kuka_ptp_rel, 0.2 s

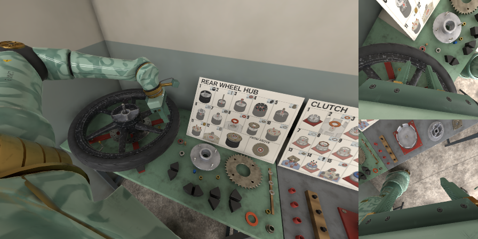R joints 26 133 -18 112 159 -96 34, 314 -476 381, 1 0 -100, 0 -100 0, 110. L joints 118 72 -123 111 -101 70 -43, 454 337 166, 15 -25 -96, -85 -53 0, 39. Torso joints 333. Base. Head 35 45. Camera 135 47 572, 58 41 -71, 57 -82 0

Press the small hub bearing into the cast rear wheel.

R: PTP_REL {A1 -0.11, A2 -0.13, A3 -0.03, A4 0.07, A5 -0.21, A6 0.15, A7 0.03}
L: PTP_REL {A1 -2.68, A2 -15.32, A3 -1.65, A4 -4.08, A5 -2.72, A6 2.94, A7 7.62}
SET_torso({t1 1.1})
